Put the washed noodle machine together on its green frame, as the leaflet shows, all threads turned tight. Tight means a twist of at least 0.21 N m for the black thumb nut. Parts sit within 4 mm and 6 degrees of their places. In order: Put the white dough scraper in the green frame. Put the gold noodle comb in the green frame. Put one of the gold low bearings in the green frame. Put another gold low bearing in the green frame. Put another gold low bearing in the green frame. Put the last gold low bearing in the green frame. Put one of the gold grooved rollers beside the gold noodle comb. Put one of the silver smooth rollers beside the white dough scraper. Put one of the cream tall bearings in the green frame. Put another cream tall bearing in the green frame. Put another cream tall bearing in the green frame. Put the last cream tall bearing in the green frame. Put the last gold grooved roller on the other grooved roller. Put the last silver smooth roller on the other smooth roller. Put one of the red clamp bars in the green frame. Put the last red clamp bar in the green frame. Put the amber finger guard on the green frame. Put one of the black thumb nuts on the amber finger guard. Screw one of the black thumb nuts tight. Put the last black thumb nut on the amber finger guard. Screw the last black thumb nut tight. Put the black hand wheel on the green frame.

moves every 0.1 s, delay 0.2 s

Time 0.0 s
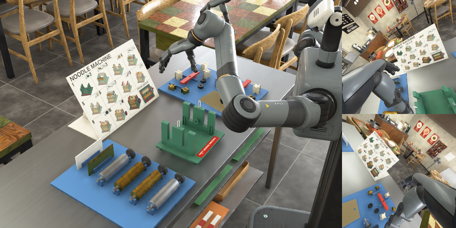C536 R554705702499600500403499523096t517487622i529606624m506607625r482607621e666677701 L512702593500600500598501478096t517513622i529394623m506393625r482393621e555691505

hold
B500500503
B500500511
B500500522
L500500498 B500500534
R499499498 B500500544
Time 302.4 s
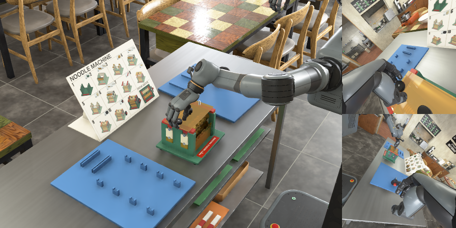C536 R638708745500600500417500444031t517523623i526570625m506570625r485570621e731674719 L511751580498600501577501564036t517480623i526427625m506427624r485427621e584679521

L501500500500445499500
L501500500500452499500t500495500i499506500m500504500r501506500
L501502500500467499500
L501503500500481499500i499506500m500504500r501506500
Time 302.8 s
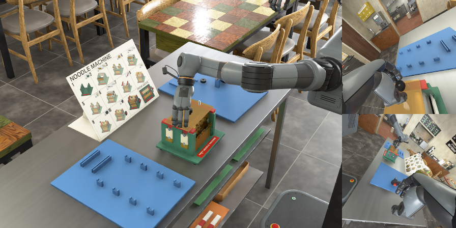C536 R638708746500600500417500444031t517523623i526570625m506570625r485570621e731674719 L510751580497600500505500600036t517479623i526427625m506427624r485427621e571679537

L501501500500492499500t500496500i500501499m500504500r500504500
L501500500500503499500m500504500e500498501
L501500501499516500500t500499500i500501500m500501500r500502500e504495495
L501500500499530500500t500494499i500506500r500503500
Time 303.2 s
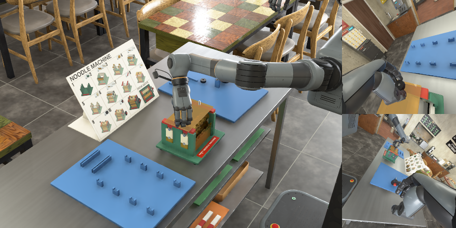C536 R638708745500600500417500444031t517523623i526570625m506570625r485570621e731674719 L511752580498600500481500598025t517474623i525432625m506432624r486434621e567680543

L500500500500543499500t501483495i499513497m500504498
L500501499500551499500t503473490i499518494m500507497
L501501500499554500500t503477492i499516495
L501500500499554500500t503478492m500508498r500502500
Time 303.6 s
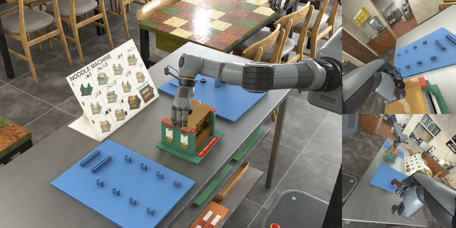C536 R638708746500600500417500444031t517523623i526570625m506570625r485570621e731674719 L511752580498600500532501595021t517471623i525434625m506432624r486437621e571679536

L500500500500554500500t502480493
L500500500500555500500t502481494i499514496m500507498
L500500500500555500500t502483495i499512497m500506498
L499500500500552500500t503485495i499511497
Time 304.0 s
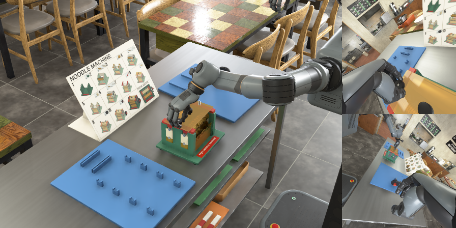C536 R638708745500600500417500444031t517523623i526570625m506570625r485570621e731674719 L511752580498600499591502541020t516470623i525434625m506433624r486439621e584679520

R500500501 L499500501500547500500t503487496i499510497m500505498e521502487
L499500502500543500500t502489497i499508498m500504499
L499500502500540500500m500503499
L499500501499536500500
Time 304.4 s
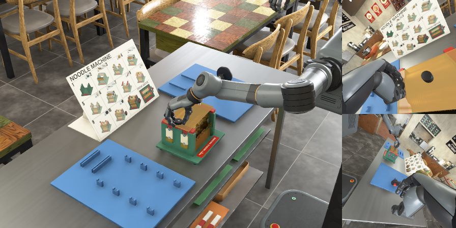C536 R638708745500600500417500444031t517523623i526570625m506570625r485570621e731674719 L511752580498600499594501467021t517472623i525435624m506433624r486439621e597679511

L499500501499534500500
R500501501 L499500502499534500500
L499501502499535499500
L499501502499537499500i500506499
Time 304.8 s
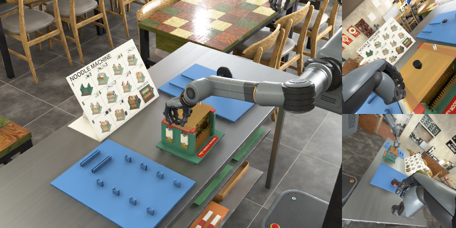C536 R639708745500600500417500444031t517523623i526570625m506570625r485570621e731674719 L511752579497600499563501422021t517473623i525436624m506434624r486439621e597679511

L499501502499541499500
L499500502499547499500
R498500501 L499500502499552498500e462495537
L499500502498554498500t500488497i500505498m500501500
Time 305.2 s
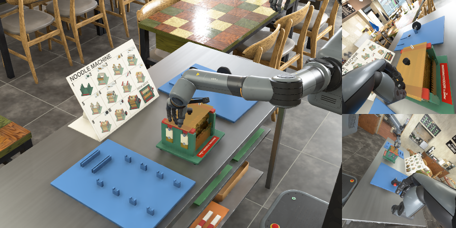C536 R639708745500600500417500444031t517523623i526570625m506570625r485570621e731674718 L511752579497600499509499400022t518473623i525436625m506435624r486439621e589679517

L499500502498555499500
L500500502498555499500t500489497m500500501
L500500503498555499500t500487497m500501500e474506543
L500500503498555499500t500486496i500507498
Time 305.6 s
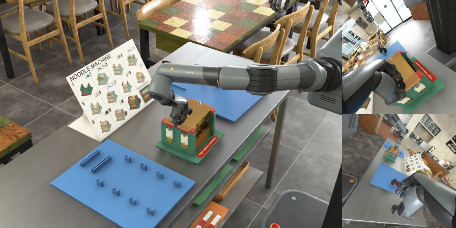C536 R638708745500600500417500444031t517523623i526570625m506570625r485570621e731674719 L511752579497600500434498425022t518473623i525435624m506434624r486439621e573678533

L500500503498549500500t499486496
L501500503498538500500e493500519
L501500503498524500500m500502499
L501500502498511499500i499508498
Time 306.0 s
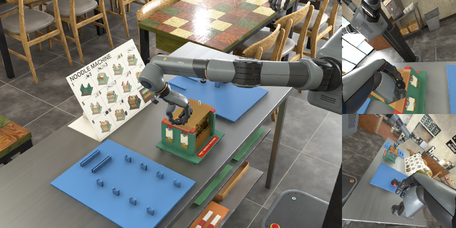C536 R638708745500600500417500444031t517523623i526570625m506570625r485570621e731674719 L511752579497600501400497491022t519472623i525434624m506434624r486439621e565681548

L501500502499503500500
hold
Lt499486496i499509498
L501499502t499493498i500504499m500501499
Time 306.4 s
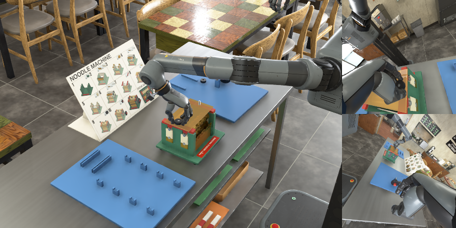C536 R638708745500600500417500444031t517523623i526570625m506570625r485570621e731674719 L510752579497600500400497506021t518472623i525434624m506434624r486439621e564681551

L501497502t501500500i500499500m500500501
L501496503500492500500t500501500m500499500r500499500
L501496502500479500500t500502500i500499500m500498500r500498500
L501498501500465500500t499502500i500499500m500498500r500497500
L501499500501453500500t500502500i500498500m500497500r500496500e511496476
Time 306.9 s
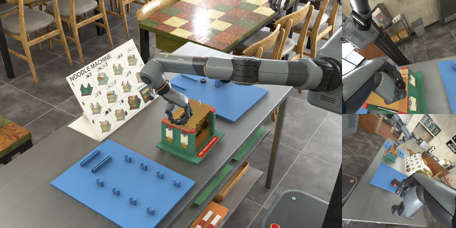C536 R638708745500600500417500444031t517523623i526570625m506570625r485570621e731674719 L510752580497600500400497501024t519473623i525432625m506433625r486439621e564681551

L501500499501447500500t499505500i500496500m500496500r499491500
L501500498501446500500t499505500m500496500r499490500
L501499499502446500500
L501499499502445501500t499501500
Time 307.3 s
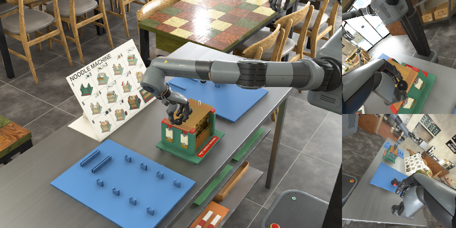C536 R638708746500600500417500444031t517523623i526570625m506570625r485570621e731674719 L510751580497600499420497440030t518477624i526430625m506430624r486434621e569679541

L502499499501446501500
L502500500501449500500
L501500500502452500500
L501500500502458501500
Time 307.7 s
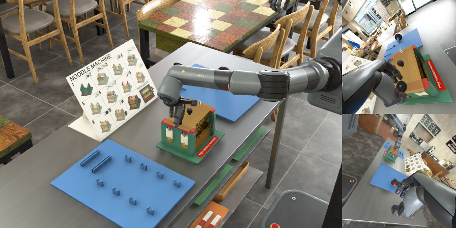C536 R638708745500600500417500444031t517523623i526570625m506570625r485570621e731674719 L510751580497600498490498401036t517480624i526428625m506427625r485426621e583678522

L501500501501462501500e524505483
L501500501501464501500
L501499501501465501500
L501501500500465500500
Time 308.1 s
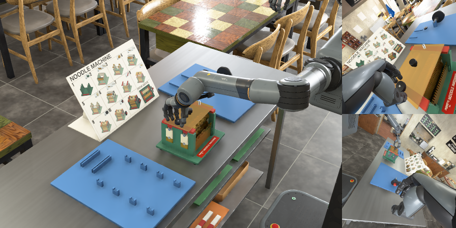C536 R638708746500600500417500444031t517523623i526570625m506570625r485570621e731674719 L511751579499600499554500416036t517480624i526428625m506427625r485426621e595680513

L501501501500464501500
L501501501500461501500
L500500501501458501500
L499500500501454501500
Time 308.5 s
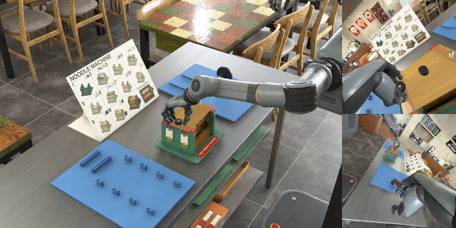C536 R638708746500600500417500444031t517523623i526570625m506570625r485570621e731674719 L511751580499600499590501455036t517480624i526427625m506427625r485426621e599679511

L499500500500449500500
L499501500500446500500
L500501500500445500500e462498533
L500500500500445500500
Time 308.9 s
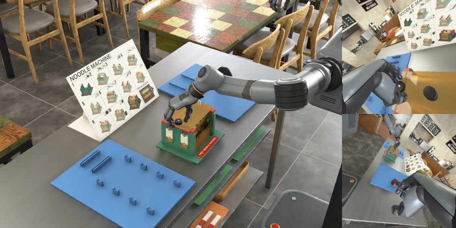C536 R638708745500600500417500444031t517523623i526570625m506570625r485570621e731674719 L511751580498600500597502524036t517480624i526427625m506427625r485426621e591679516

L500498500499446500500
L501500500499446499500
L501500500500446499500e475499538
L501501500500456500500
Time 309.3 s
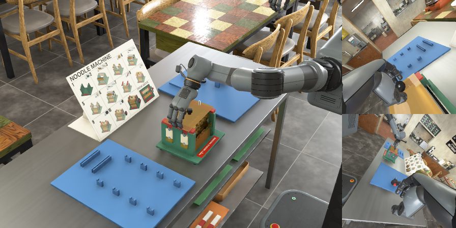C536 R638708746500600500417500444031t517523623i526570625m506570625r485570621e731674719 L510751580497600501548501588036t517480624i526427625m506427625r485426621e576679530

L500502501500471500500
L501503500500484499500
hold
hold
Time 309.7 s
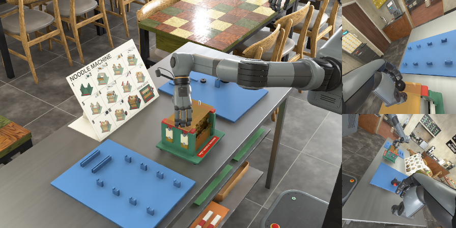C536 R638708746500600500417500444031t517523623i526570625m506570625r485570621e731674719 L510752580497600500485500599036t517480624i526427625m506427625r485426621e568679542

hold
L499500500t500498500i500502500m500501500r500502500
L498500500t500496500r501507500
Lt501486497i499508498m500504499
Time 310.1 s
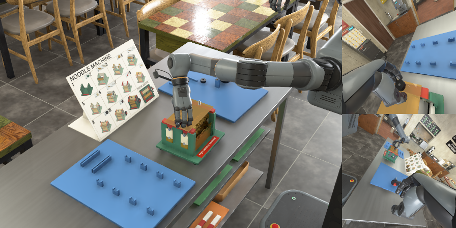C536 R638708746500600500417500444031t517523623i526570625m506570625r485570621e731674719 L511752580497600500480500598036t517480624i526428625m506427624r485426621e567679543

Lt500496500i500505500m500504500
Lt500497500i500504500m500509500r501506499
Lt500498500i500502500m500501500r500502500
L500500501t502485496i499508498m500502499
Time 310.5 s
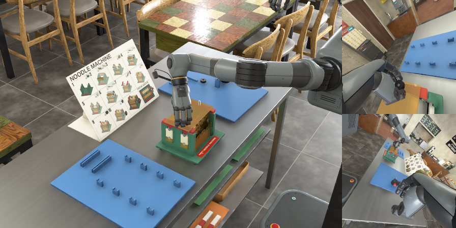C536 R638708746500600500417500444031t517523623i526570625m506570625r485570621e731674719 L510752580497600500480500598024t517472623i525432625m506431624r486433621e567679543

Lt503474491i499513495m500505497r500499500
Lt502482494i499510497m500505498
L500500500500502500500t502483495i499512497m500508498r500502500
L501500499500516500500r500503500
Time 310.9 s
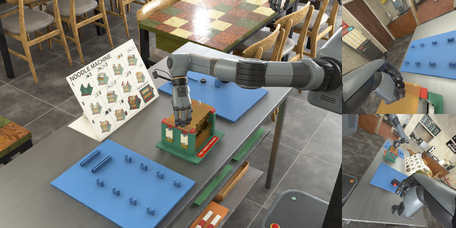C536 R638708746500600500417500444031t517523623i526570625m506570625r485570621e731674719 L510752580497600500480500598020t517469622i525433624m506431624r486435621e567679543

L501500499500532500500
L500500499499544500500t502481494i499513496
L500500499499551500500t502478492i499514495m500508497
L500500499499554499500t503475491i499515495m500509497
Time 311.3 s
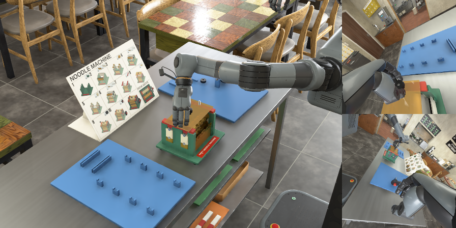C536 R638708746500600500417500444031t517523623i526570625m506570625r485570621e731674719 L510752580498600500514501599020t517470623i525434624m506432624r486438621e569679539

L500500499500554499500t504473490i499515495
L500500499500554500500
L499500499500554500500
L499500499500554500500
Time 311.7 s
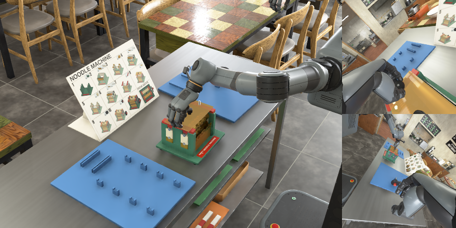C536 R638708746500600500417500444031t517523623i526570625m506570625r485570621e731674719 L511752580499600499582501558020t516470623i525435624m506432624r486438621e581679524

L499500499500553500500e531502479
L498500499500547501500
L498500500501541500500
L497500500500538500500
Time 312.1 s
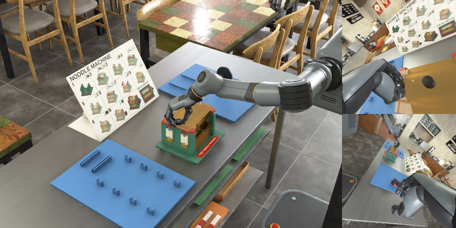C536 R638708745500600500417500444031t517523623i526570625m506570625r485570621e731674719 L511752580498600498598501481020t517470623i525435624m506432624r486438621e595679512

R500501501 L497500500500536500500
L497500501500534500500
L497500501500534500500
L497500501500535499500
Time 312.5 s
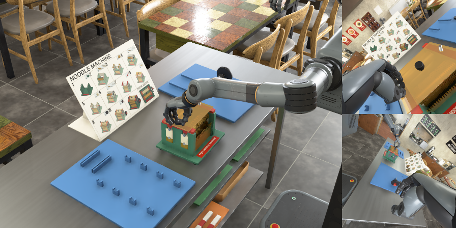C536 R639708745500600500417500444031t517523623i526570625m506570625r485570621e731674719 L511752579498600498572500431020t518470623i525435624m506433624r486438621e598679511

L497500502500537499500t500473489
L498500502500541499500
L498500502499547499500
L498500502499551499500
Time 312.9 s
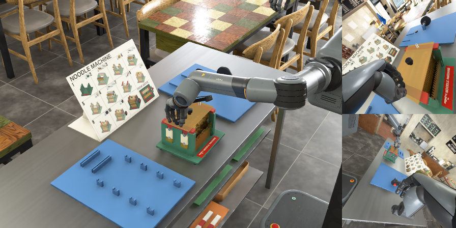C536 R639708745500600500417500444031t517523623i526570625m506570625r485570621e731674718 L511752579497600498525499403019t521470623i525435624m506434624r486438621e592679515

L498500503500547499500t496474489m500506497e465498538
R498500500 L498500502500539499500
L499499502499523499500
Lt492475490i499517495
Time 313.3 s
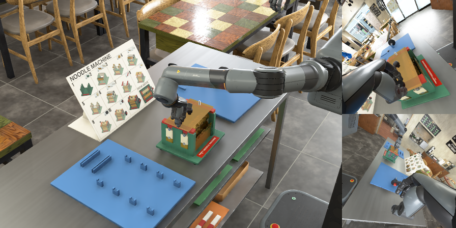C536 R639708745500600500417500444031t517523623i526570625m506570625r485570621e731674718 L511752579497600500457498410018t523469623i525434624m506435624r486438621e578678528

hold
hold
Lt495482494i499512497m500504499
Lt498495499i500503499m500501500
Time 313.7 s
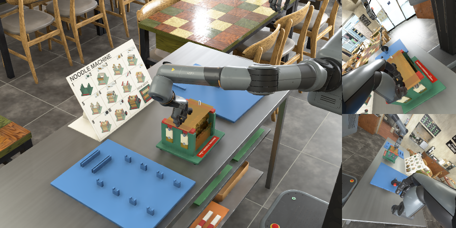C536 R638708745500600500417500444031t517523623i526570625m506570625r485570621e731674719 L511752579498600499447498415018t523469623i525434624m506435624r486438621e574678533

Lt500501500i500499500m500499500r500499500
Lt500501500i500498500m500499500r500498500
Lt499501500i500498500m500498500r500497500
Lt499502500i500497500m500497500r500497500
Lt497507500i501493500m500493500r499492500
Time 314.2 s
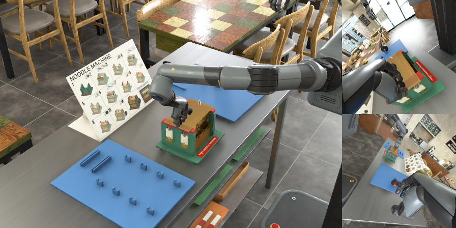C536 R638708745500600500417500444031t517523623i526570625m506570625r485570621e731674719 L511752579498600499446498416021t525471623i525433624m506434624r486437621e574678533

Lt494511500i501491500m500493500r499489500
Lt492511500i500495500r499491500
Lt495505500
L500497500t498500500r500499500
